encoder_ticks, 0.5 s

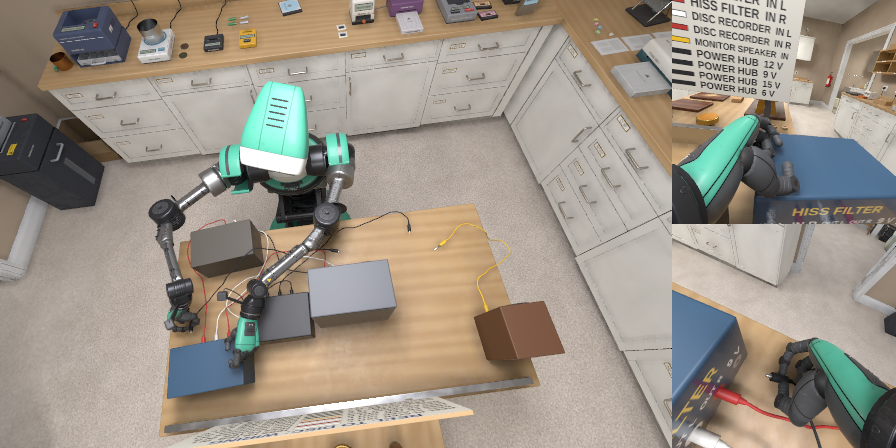R joints 115 55 -83 82 64 -96 118, 671 -375 27, 31 26 -91, 5 -96 -26, 1, tips 16 35 106, 25 55 108, 7 46 63, -10 44 56, -22 42 51. L joints 114 -11 -84 39 38 -38 104, 790 -203 130, 45 -66 -60, -89 -32 -31, 15, tips 19 -27 106, 17 -69 108, 6 -43 74, -10 -40 66, -21 -39 60. Torso joints 102. Base. Camera 850 172 1110, -43 -1 -90, 10 99 -5
3354,2679,1103,2981,2779,961,3392,1,16,35,106,25,55,108,7,46,63,-10,44,56,-22,42,51,3346,1921,1094,2497,2481,1612,3229,15,19,-27,106,17,-69,108,6,-43,74,-10,-40,66,-21,-39,60,102,0,0,2048

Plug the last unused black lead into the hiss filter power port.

3335,2734,1062,3115,2653,922,3497,0,21,49,98,22,43,100,7,46,63,-10,44,56,-22,42,51,3338,1918,1083,2495,2456,1621,3248,25,6,-16,106,17,-70,108,6,-43,74,-10,-40,66,-21,-39,60,101,0,0,2048
